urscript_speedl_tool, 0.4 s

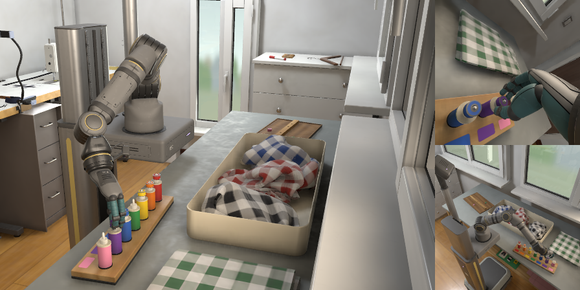R -215 480 879, 3 100 -4, 48 -5 -87, 23, tips 12 19 105, 20 54 106, 5 55 105. Base. Camera 580, 1 32 95, 100 -2 0

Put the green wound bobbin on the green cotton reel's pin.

speedl(in_tool([0.045, -0.001, -0.098, 0.00, 0.01, -0.15]), a=5)
rq_move(161)
set_thumb([0.000, 0.005, 0.000])
set_index([0.002, 0.000, -0.002])
set_middle([0.003, 0.001, 0.000])
set_base([0.000, 0.000, 0.000])
